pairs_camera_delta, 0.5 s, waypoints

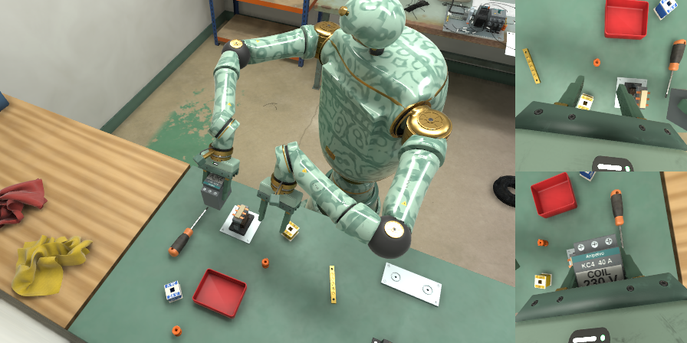R -129 62 1036, -17 88 45, -90 -32 28, 56. L 41 143 961, -19 84 51, -84 -41 36, 60. Base. Camera 1006, -2 -61 -79

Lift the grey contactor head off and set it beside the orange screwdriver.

R: position x=-91 y=-6 z=+72 rotation rx=-0.2 ry=+0.1 rz=+0.6 grip=-10 | L: position x=-79 y=-54 z=+57 rotation rx=-1.1 ry=-3.9 rz=-3.0 | base forward=+0 left=+0 turn_left=-0.1
